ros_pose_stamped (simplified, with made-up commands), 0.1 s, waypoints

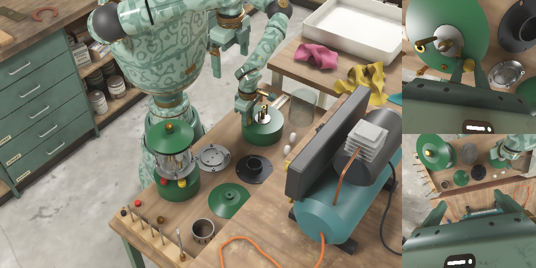R 471 -171 505, 0 0 -100, 0 100 0, 110. L 394 21 91, 0 0 -100, 12 -99 0, 26. Base. Camera 1049 -919 1209, -48 50 -72, 77 64 -6
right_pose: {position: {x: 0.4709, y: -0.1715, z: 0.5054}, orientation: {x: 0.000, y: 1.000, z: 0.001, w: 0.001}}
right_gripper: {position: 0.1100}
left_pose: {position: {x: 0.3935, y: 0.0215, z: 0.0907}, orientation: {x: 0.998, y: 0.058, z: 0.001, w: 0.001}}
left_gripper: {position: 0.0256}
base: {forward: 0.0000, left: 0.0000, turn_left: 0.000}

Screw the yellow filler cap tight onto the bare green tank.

right_pose: {position: {x: 0.4710, y: -0.1713, z: 0.5054}, orientation: {x: 0.000, y: 1.000, z: 0.000, w: -0.001}}
left_pose: {position: {x: 0.3946, y: 0.0218, z: 0.0896}, orientation: {x: 0.993, y: -0.120, z: 0.000, w: -0.002}}
left_gripper: {position: 0.0000}
base: {forward: 0.0001, left: -0.0001, turn_left: 0.000}
